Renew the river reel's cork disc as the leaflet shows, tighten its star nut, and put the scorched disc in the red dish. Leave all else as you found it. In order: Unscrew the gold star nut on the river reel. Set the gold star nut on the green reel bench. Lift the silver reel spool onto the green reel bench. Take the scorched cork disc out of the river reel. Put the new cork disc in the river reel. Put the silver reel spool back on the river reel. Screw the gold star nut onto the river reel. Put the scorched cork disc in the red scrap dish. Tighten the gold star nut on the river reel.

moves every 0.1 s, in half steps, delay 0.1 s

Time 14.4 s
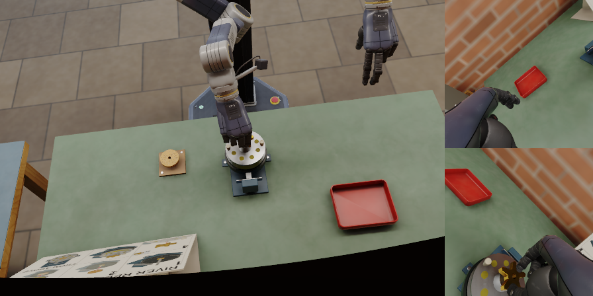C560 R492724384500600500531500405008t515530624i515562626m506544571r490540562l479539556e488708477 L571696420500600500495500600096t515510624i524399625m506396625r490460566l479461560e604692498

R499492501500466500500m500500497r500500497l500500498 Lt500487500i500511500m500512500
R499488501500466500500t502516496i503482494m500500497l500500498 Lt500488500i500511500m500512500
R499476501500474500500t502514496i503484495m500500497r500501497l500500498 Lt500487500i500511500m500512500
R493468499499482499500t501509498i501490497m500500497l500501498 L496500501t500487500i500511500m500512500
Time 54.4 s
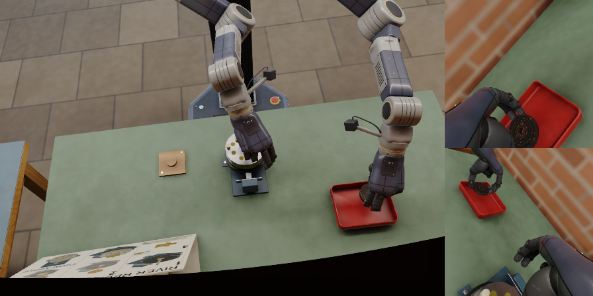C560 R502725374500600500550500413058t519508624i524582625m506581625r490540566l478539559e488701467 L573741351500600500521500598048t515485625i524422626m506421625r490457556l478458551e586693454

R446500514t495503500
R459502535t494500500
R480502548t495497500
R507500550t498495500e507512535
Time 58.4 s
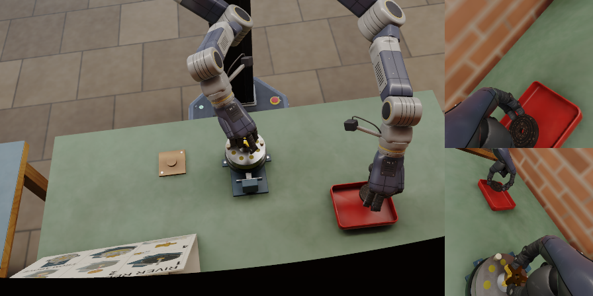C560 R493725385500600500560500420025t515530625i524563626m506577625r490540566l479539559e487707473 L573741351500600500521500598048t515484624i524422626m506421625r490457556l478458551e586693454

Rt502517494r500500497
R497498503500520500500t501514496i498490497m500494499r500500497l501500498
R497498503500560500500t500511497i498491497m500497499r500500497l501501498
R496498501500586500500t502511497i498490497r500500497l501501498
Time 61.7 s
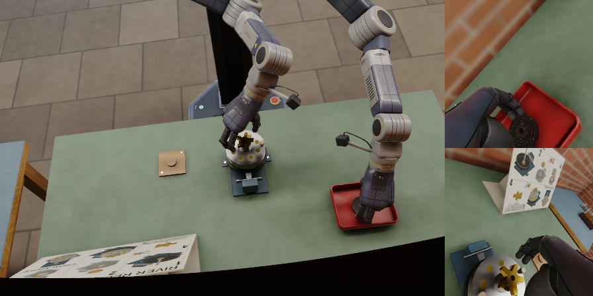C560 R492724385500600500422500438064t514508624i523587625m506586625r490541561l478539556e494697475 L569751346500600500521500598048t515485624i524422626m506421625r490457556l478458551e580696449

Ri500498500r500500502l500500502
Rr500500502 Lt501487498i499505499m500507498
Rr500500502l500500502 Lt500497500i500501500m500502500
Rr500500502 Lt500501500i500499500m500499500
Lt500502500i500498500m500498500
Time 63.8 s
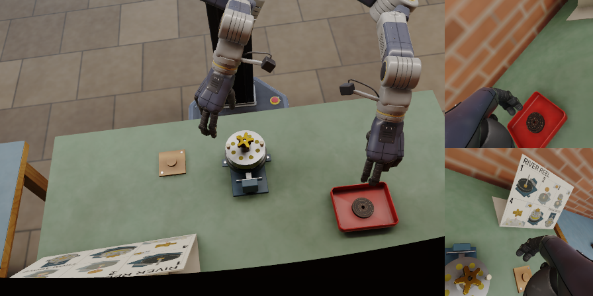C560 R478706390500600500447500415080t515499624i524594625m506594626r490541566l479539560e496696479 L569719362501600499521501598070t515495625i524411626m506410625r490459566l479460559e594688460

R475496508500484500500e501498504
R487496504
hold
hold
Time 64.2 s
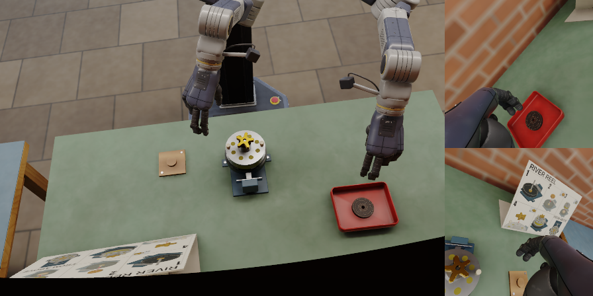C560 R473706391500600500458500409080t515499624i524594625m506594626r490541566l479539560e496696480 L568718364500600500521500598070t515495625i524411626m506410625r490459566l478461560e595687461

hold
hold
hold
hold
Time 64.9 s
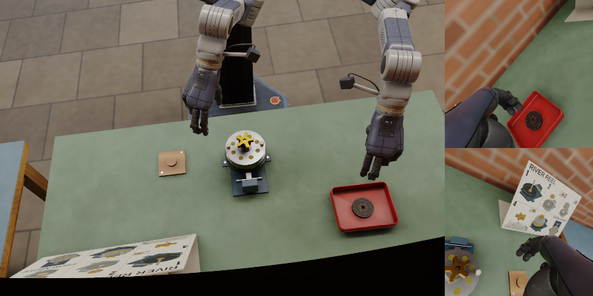C560 R473705391500600500457500410080t515499624i524594625m506594626r490541566l479539560e496696480 L568718364500600500521500598070t515495625i524411626m506410625r490459566l478461560e595687461

done
